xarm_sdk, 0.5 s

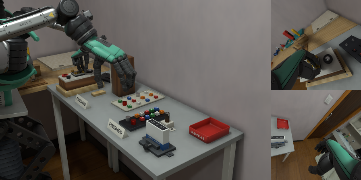R 262 -479 343, 1 -1 -100, 77 -63 1, 60, tips 15 9 124, 21 84 125, 4 84 125, -12 85 122, -27 87 109. L 443 344 115, 0 0 -100, 30 -95 0, 9, tips 16 -35 124, 24 -59 125, 6 -60 125, -10 -40 63, -21 -39 57. Base. Camera -43 -1186 645, 43 82 -39, 88 -47 -3
right.set_servo_cartesian([261.8, -478.8, 343.4, 179.2, 0.4, 50.8])
right.set_gripper_position(531)
right.move_thumb(15.2, 9.4, 124.2)
right.move_index(21.0, 84.2, 125.4)
right.move_middle(4.1, 84.5, 125.3)
right.move_ring(-12.4, 85.1, 121.7)
right.move_little(-27.4, 86.5, 109.4)
left.set_servo_cartesian([443.1, 344.3, 115.0, 179.9, 0.0, 17.4])
left.set_gripper_position(79)
left.move_thumb(16.5, -35.3, 123.5)
left.move_index(23.6, -58.6, 124.8)
left.move_middle(5.9, -59.9, 124.7)
left.move_ring(-9.8, -40.1, 62.9)
left.move_little(-20.9, -39.3, 56.6)
base.move(0.0, 0.0, 0.0)

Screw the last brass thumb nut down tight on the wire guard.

right.set_servo_cartesian([261.2, -478.7, 343.0, 179.2, 0.3, 50.8])
right.set_gripper_position(535)
right.move_thumb(15.2, 8.8, 124.4)
right.move_index(21.0, 84.6, 125.5)
right.move_middle(4.1, 84.7, 125.3)
right.move_ring(-12.4, 84.9, 121.7)
left.set_servo_cartesian([441.4, 345.1, 115.2, 179.9, 0.1, -9.1])
left.set_gripper_position(0)
left.move_thumb(15.8, -54.4, 116.6)
left.move_index(22.0, -49.6, 121.6)
left.move_middle(5.4, -50.7, 121.3)
left.move_ring(-9.7, -40.4, 57.7)
left.move_little(-20.9, -39.9, 52.6)
base.move(-0.1, 0.0, 0.0)
